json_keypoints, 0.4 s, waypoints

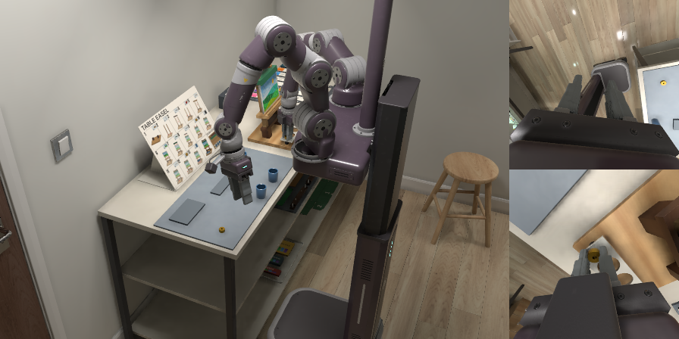R 381 -456 860, 1 0 -100, 87 -49 1, 20. L 191 410 1160, -25 9 -96, 84 -47 -27, 40. Base. Camera -363 1557 2112, 34 -76 -56, -91 -41 0
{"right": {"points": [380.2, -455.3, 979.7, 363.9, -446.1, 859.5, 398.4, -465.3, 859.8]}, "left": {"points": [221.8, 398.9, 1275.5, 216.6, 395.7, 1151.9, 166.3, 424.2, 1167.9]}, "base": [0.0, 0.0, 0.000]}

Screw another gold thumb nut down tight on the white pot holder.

{"right": {"points": [383.4, -453.6, 976.9, 374.9, -449.0, 856.9, 392.6, -459.1, 857.0]}, "left": {"points": [221.8, 399.2, 1275.3, 217.2, 396.3, 1151.7, 166.8, 424.9, 1167.5]}, "base": [0.2, 0.9, 0.001]}
